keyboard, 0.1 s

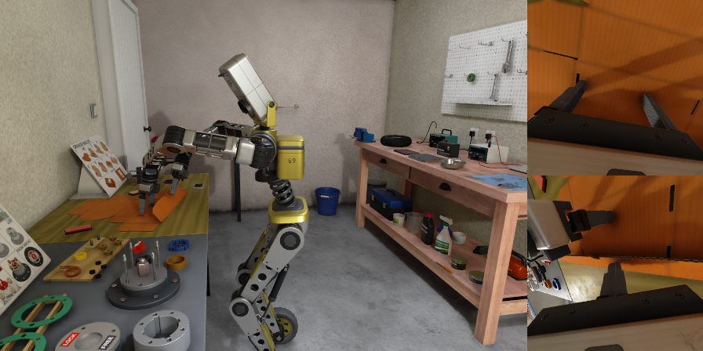R -420 453 1500, -21 82 -53, -9 52 85, 0. L -515 498 1415, -19 98 1, 4 0 100, 99. Base. Camera 514, 0 24 97, 100 1 0

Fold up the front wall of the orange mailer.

R> a4 f4 w2 l1
